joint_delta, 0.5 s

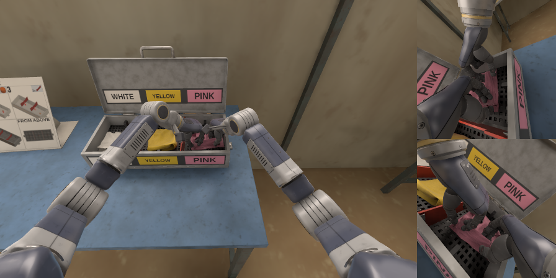R joints 11 51 -46 68 30 -63 16, 647 -26 71, 5 13 -99, 94 32 9, 15, tips 15 32 124, 24 62 126, 6 62 125, -10 41 62, -21 39 57. L joints 17 58 -52 58 63 -65 -36, 636 55 67, 6 -1 -100, -53 85 -4, 12, tips 15 -33 125, 24 -61 126, 6 -61 126, -10 -41 63, -22 -40 57. Torso joints 552. Base. Head 0 45. Camera 116 0 615, 70 0 -71, 0 -100 0

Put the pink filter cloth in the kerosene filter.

R501499500503500499500504t499497500i499501500m500502501r500500503l500500503 L498502500500500499502503t500501500i499499500m500499500r500500503l500500502 B500500500
